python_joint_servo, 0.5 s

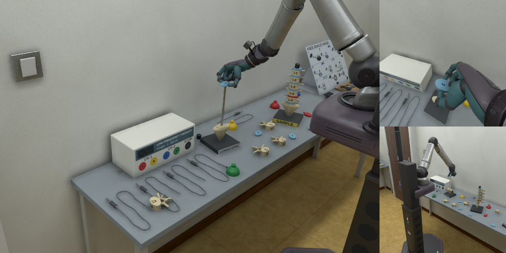R joints -16 42 -29 110 -73 -44 98, 578 65 280, 1 51 -86, 100 -2 0, 18, tips 18 23 106, 17 68 108, 6 44 68, -10 41 60, -22 40 54. Torso joints 794. Base. Camera -314 1163 817, 62 -63 -46, -70 -72 4
arm.servo_j([-0.284, 0.729, -0.514, 1.914, -1.266, -0.767, 1.705])
arm.gripper.move(0.018)
arm.move_thumb(0.018, 0.023, 0.106)
arm.move_index(0.017, 0.068, 0.108)
arm.move_middle(0.006, 0.044, 0.068)
arm.move_ring(-0.010, 0.041, 0.060)
arm.move_little(-0.022, 0.040, 0.054)
torso.move(0.794)
base.move(0.000, 0.000, 0.000)

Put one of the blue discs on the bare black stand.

arm.servo_j([-0.267, 0.905, -0.486, 1.890, -1.072, -0.828, 1.535])
arm.gripper.move(0.003)
arm.move_thumb(0.018, 0.025, 0.106)
arm.move_index(0.018, 0.062, 0.106)
arm.move_middle(0.006, 0.044, 0.065)
arm.move_ring(-0.010, 0.042, 0.058)
arm.move_little(-0.021, 0.040, 0.054)
